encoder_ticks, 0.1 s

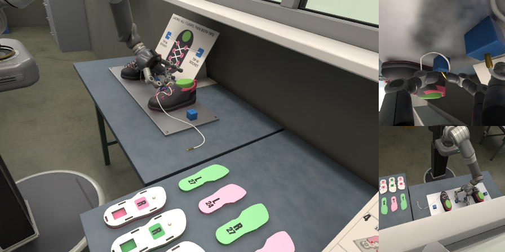R joints 25 53 38 112 104 -83 -99, 627 -132 56, 28 -68 -68, 93 38 0, 16, tips 0 -20 158, 30 120 161, 0 19 160, -30 125 157. Torso joints 755. Base. Camera 50 -923 532, 56 59 -58, 76 -64 9
2335,2650,2482,3323,3231,1105,918,16,0,-20,158,30,120,161,0,19,160,-30,125,157,755,0,0,2048

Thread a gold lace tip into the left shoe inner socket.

2335,2643,2485,3323,3237,1105,912,14,0,-19,159,30,124,158,0,17,160,-30,125,156,755,0,0,2048
